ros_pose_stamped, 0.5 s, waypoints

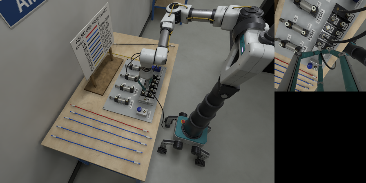R 466 76 977, 0 0 -100, -100 3 0, 4, tips 0 -6 199, 9 6 200, -6 5 201. Base. Camera 327 669 1841, 18 -53 -83, -95 -30 -1
pose: {position: {x: 0.4664, y: 0.0759, z: 0.9768}, orientation: {x: -0.697, y: 0.717, z: -0.001, w: 0.001}}
gripper: {position: 0.0037}
thumb: {thumb_x: 0.0000, thumb_y: -0.0059, thumb_z: 0.1994}
index: {index_x: 0.0091, index_y: 0.0061, index_z: 0.2003}
middle: {middle_x: -0.0064, middle_y: 0.0045, middle_z: 0.2005}
base: {forward: 0.0000, left: 0.0000, turn_left: 0.000}

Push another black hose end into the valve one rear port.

pose: {position: {x: 0.4695, y: 0.0727, z: 0.9628}, orientation: {x: -0.694, y: 0.720, z: -0.001, w: 0.000}}
gripper: {position: 0.0000}
thumb: {thumb_x: 0.0000, thumb_y: -0.0004, thumb_z: 0.1978}
index: {index_x: 0.0006, index_y: 0.0003, index_z: 0.1966}
middle: {middle_x: 0.0012, middle_y: -0.0006, middle_z: 0.1969}
base: {forward: 0.0005, left: 0.0001, turn_left: 0.000}
